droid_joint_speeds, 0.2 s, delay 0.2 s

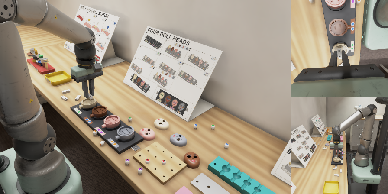R joints -25 -10 2 132 0 58 -63, 303 136 76, 0 0 -100, -100 1 0, 14. Torso joints 325. Base. Camera -98 -594 558, 60 61 -52, 73 -68 5

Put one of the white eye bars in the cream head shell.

[0.00, 0.00, 0.00, 0.00, 0.00, 0.00, 0.00, 0.89, 0.000, 0.000, 0.000, 0.00]
